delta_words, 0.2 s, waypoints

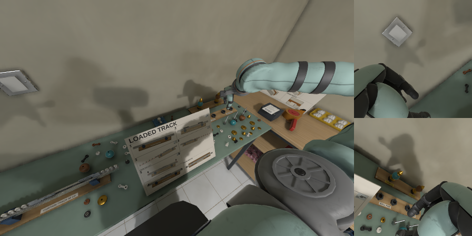R 232 315 414, 14 99 0, 1 0 100, 13, tips 13 21 104, 13 58 105, 5 36 62. L -442 220 127, 0 100 0, 60 0 -80, 14, tips 13 -21 104, 13 -58 105, 6 -37 62. Base. Head -30 41. Camera 646, 3 70 71, 100 -4 0

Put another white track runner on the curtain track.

R right 64 down 51 away 21 cw 3 tipright 1 open 1t500500500i500500500m500500500 L left 1 tipaway 0 close 1t500500500i500501500m500500499 B500500500 E500500
